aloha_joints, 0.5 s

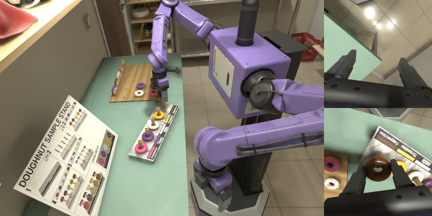R joints 131 40 49 129 -50 -75 83, 377 -134 104, 0 0 -100, -19 98 0, 56. L joints 31 125 146 127 89 89 -172, 334 440 171, 0 0 -100, -34 94 0, 94. Torso joints 777. Base. Camera 472 741 780, -7 -76 -65, -98 18 -10
[0.550, 2.180, 2.546, 2.215, 1.553, 1.559, -3.002, 1.00, 2.290, 0.700, 0.863, 2.243, -0.874, -1.313, 1.450, 0.59, 0.777, 0.000, 0.000, 0.000]

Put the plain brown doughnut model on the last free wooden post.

[0.550, 2.180, 2.546, 2.215, 1.553, 1.559, -3.002, 1.00, 2.259, 0.688, 0.843, 2.247, -0.929, -1.273, 1.457, 0.51, 0.777, 0.000, 0.000, 0.000]
